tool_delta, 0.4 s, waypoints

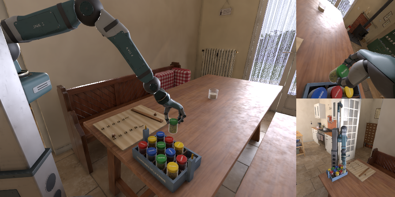R 122 406 664, 0 100 0, 99 0 15, 40, tips 15 19 124, 24 74 126, 6 74 125. Base. Camera 1303, -1 39 92, 100 2 0

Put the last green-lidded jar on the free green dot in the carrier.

R354533499499500524485t500513498i499492499m500494499 B500500500
